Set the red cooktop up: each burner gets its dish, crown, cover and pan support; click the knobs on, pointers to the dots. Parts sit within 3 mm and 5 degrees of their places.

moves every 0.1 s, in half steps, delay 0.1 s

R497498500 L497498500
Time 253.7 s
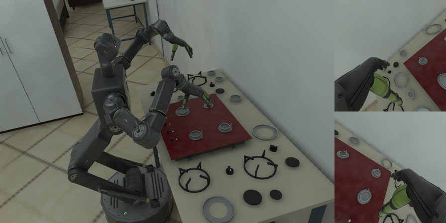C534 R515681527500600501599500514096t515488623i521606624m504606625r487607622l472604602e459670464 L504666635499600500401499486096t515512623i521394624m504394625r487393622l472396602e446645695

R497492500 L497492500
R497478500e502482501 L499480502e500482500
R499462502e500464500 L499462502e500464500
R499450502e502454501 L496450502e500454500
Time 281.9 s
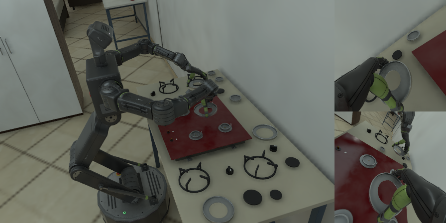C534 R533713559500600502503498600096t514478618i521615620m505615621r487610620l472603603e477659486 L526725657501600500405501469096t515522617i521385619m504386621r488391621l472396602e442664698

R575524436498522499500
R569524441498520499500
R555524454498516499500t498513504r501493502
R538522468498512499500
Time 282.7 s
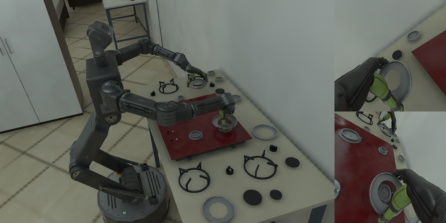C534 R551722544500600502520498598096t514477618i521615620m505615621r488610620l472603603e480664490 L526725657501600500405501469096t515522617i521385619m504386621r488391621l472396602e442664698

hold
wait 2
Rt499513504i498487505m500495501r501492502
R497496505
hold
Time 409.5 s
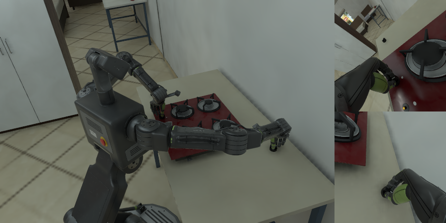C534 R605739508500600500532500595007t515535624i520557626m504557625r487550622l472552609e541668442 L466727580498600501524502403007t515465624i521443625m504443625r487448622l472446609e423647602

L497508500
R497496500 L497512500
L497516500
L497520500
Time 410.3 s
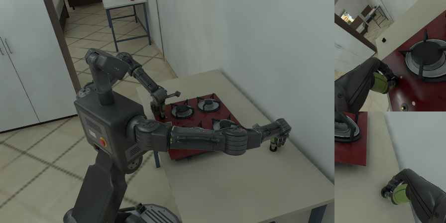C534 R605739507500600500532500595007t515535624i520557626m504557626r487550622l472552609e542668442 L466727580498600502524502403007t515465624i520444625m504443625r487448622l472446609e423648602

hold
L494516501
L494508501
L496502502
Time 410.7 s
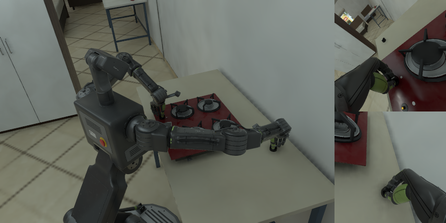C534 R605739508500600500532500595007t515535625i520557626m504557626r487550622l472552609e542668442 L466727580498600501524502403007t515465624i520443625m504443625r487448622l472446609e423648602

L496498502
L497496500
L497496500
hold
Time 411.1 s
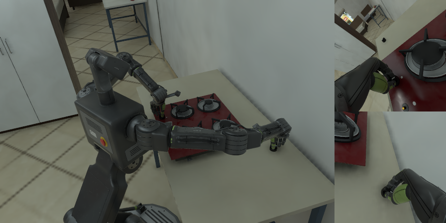C534 R605739508500600500532500595007t515535625i520557626m504557626r487550622l472552609e541668442 L466727580498600501524502403007t515466624i521443625m504443626r487448622l472446609e423648602

hold
R496484499 L497496500t501492498i500504499m500502499
R492472501 L497492500t499500500i500501500m500501500
R479454505500498500500 L497482500t500502500i500498500m500498500r500498500l500498500
R461440509499494502500e495464472 L495472504t500504500i500496500m500496500r500495500l500495500
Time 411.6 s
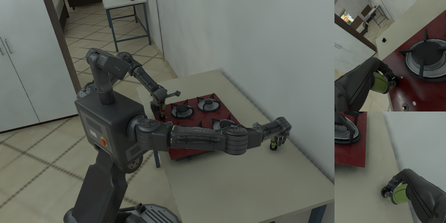C534 R604736508500600500532500595007t515535625i520557626m504557626r487550622l472552609e541665439 L466726580498600501524502403010t515467625i521443626m504443626r487448622l472446609e423647602

R437434516499492502500 L489466522500496500500t500505500i500493500m500492500r500488500l500490500
R414436524500490500500 L485466548500490500500t500503500i500495500m500494500l500491500
R396442529500488500500 L480472579498484499500t501500500l500493500e446480518
R388450533500486500500 L475482600498480499500t500499500m500500499
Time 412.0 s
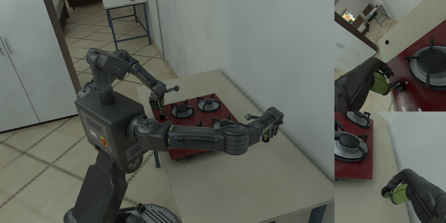C534 R590722512500600500526500597007t515535625i520557626m504557626r487550622l472552609e539657430 L465720588498600501529502404020t515471624i521437625m504436626r487437622l472436609e414643605

R382456534499484502500e489476475 L470492614500476497500t500499500
R382462534499484502500e492478484 L470498621501476498500
R380466534499484502500e494484488 L470500624501476498500
R378472533499484502500t500516495e498488499 L470502621501474498500
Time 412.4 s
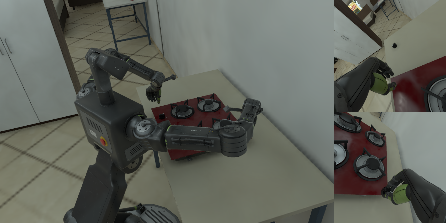C534 R565713519500600499515501599007t515535625i520557626m504557626r487550622l472552609e536653425 L459718613498600500545501411019t515470624i521437625m504436625r487436622l472434609e401644609

R380474534502486501500e501486508 L468504620501474498500
R380478534502486501500e504484515 L470506621501476498500
R378482533499484502500e507480527 L470510621501476498500
R378484533499484502500e509476539 L471514619501476498500
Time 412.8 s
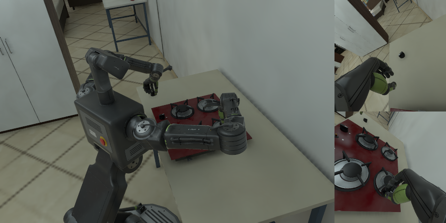C534 R540708527500600500504500600007t514535625i520557626m504557626r487550622l472552609e537649428 L453720639499600500561500421019t515470624i521437625m504436625r487436622l472434609e396647610

R380488534500484500500e511474550 L472516615501476498500
R380490534502484501500e510472561 L474518605501478498500
R378496533502484501500 L481520582501482498500
R379502532499486502500 L486522557503488500500
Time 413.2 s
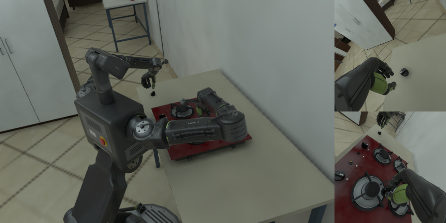C534 R514706534500600500492500600007t514535625i520557626m504557626r487550622l472552609e539643441 L447724664500600499574500432019t515470624i521437625m504436625r487436622l472434609e402653610

R379506532499486502500 L495514528503494500500
R382512531500484500500
R389526529502486501500e494498611
R401536525502488501500
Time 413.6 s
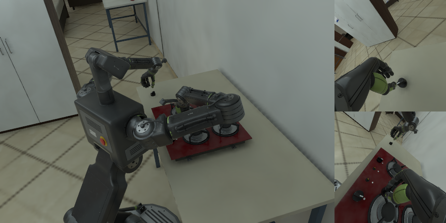C534 R488709542501600499481501598007t514535625i520557626m504557626r487550622l472552609e539640463 L446727669500600500576500435019t515470624i521437625m504436625r487436622l472434609e404656610

R430544519502492501500
R461546509500496500500
R484530501500498500500
hold
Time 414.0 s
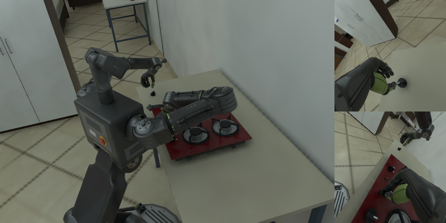C534 R474718546500600499475501597007t514535625i520557626m504557626r487550622l472552609e538646476 L446727669500600500576500435019t515470624i521437625m504436625r487436622l472434609e404656610

hold
hold
hold
hold
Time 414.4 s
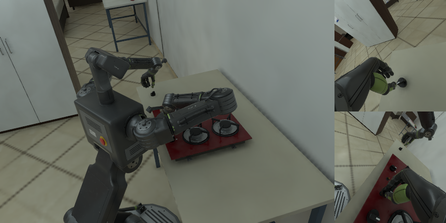C534 R474719545500600499475501597007t514535625i520557626m504557626r487550622l472552609e538647476 L446726669500600500576500435019t515470624i521437625m504436625r487436622l472434609e404656610

hold
R502500497
R503500495 L502496494
hold
L502496497
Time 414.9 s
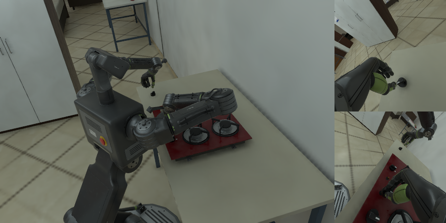C534 R475719545500600499475501597007t514535625i520557626m504557626r487550622l472552609e539647476 L446726669500600500576500435019t515470624i521437625m504436625r487436622l472434609e404656610

hold
hold
hold
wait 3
R497508498503498502500 L503524502
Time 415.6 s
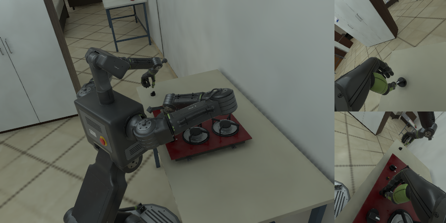C534 R475719545500600499475501597007t514535625i520557626m504557626r487550622l472552609e539647476 L446726669500600500576500435019t515470624i521437625m504436625r487436622l472434609e404656610

R494516498504498505500 L508550506499500502500
R497518498 L508552503
R501516498 L503536500
R500512497 L500524497
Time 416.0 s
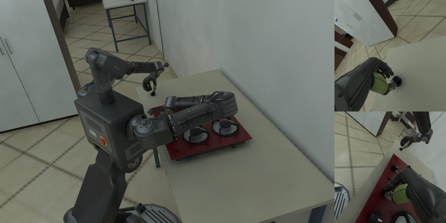C534 R474723546498600501474499597007t514535625i520557626m504557626r487550622l472552609e539651476 L448737670499600499576500435019t515470624i521437625m504436625r487436622l472434609e409663609

R498506499 L500514497t500495500i500504500m500504500r500506500l500505500
R500504500 L500506497
R501504498 Lt500495500i500505500m500504500r500506500l500505500
R500506497 Lt500495500i500505500m500504500r500506500l500505500
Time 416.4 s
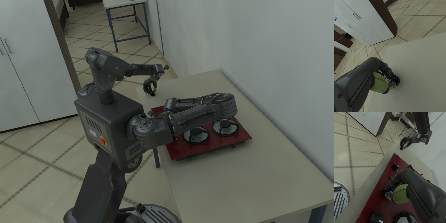C534 R474724546498600501474499597007t514535625i520557626m504557626r487550622l472552609e539652476 L448739670499600500576500435011t515466624i521440625m504440625r487441622l472439609e410664609

R500506497 Lt500499500i500505500m500504500r500506500l500505500
R500506497 Lt500499499i500501499m500499500r500504500l500504500
R500504497 Lt501492497i500503498m500500499
R500502497t502516494i500490497m501494497 Lt502485495i500505498m500501499
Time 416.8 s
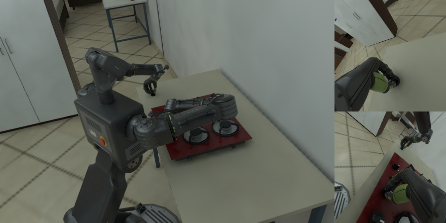C534 R474726546498600501474499597007t514535625i520557626m504557626r487550622l472552609e540654476 L448739670499600500576500435010t515466624i521442625m504440625r487447622l472444609e410664609

Lt502483494i500508497m500504498
Lt502485495m500505498
Li499509497
Lt501487496
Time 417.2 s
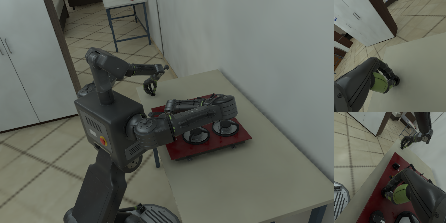C534 R474726546498600501474499597007t515535624i521557626m504557626r487550622l472552609e540654476 L448739670499600500576500435008t515463624i521441625m504441625r487447622l472444609e410664609

hold
hold
R500502497
R500504497
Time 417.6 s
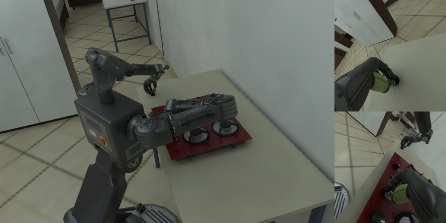C534 R474726546498600501474499597007t515535624i521557626m504557625r487550622l472552609e540654476 L448739670499600500576500435008t515463624i520441625m504441625r487447622l472444609e410664609

R500506497
R500512497
R500516497
R500520497e497510508
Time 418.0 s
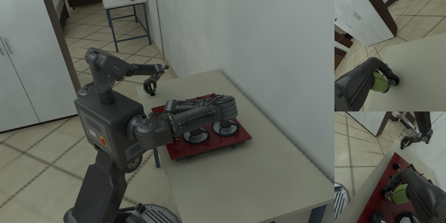C534 R474727546498600502474498597007t515535624i521556626m504557625r487550622l472552609e540655476 L447739670499600500576500435008t515463624i520441625m504441625r487447622l472444609e410664609

R500522497
R500524497
hold
hold
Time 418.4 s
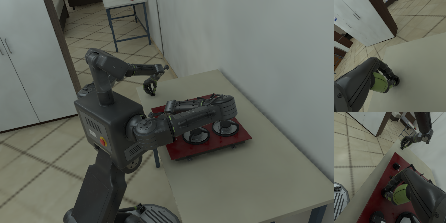C534 R474727546498600501474498597007t514534624i521556626m504557625r487550622l472552609e539654477 L448739670499600500576500435008t515463624i520441625m504441625r487447622l472444609e410665609

hold
R501518496
R501510496
R501502496
R500496497 L498496499
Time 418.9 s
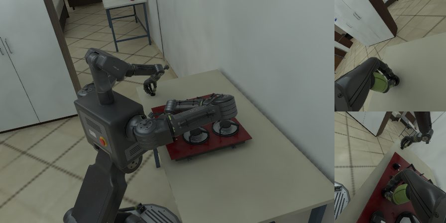C534 R474727546498600501474499597007t515534624i521556626m504557625r487550622l472552609e539654476 L448739670499600500576500435008t515463624i520441625m504441625r487447622l472444609e410665609

R500494497
hold
L498496496
hold
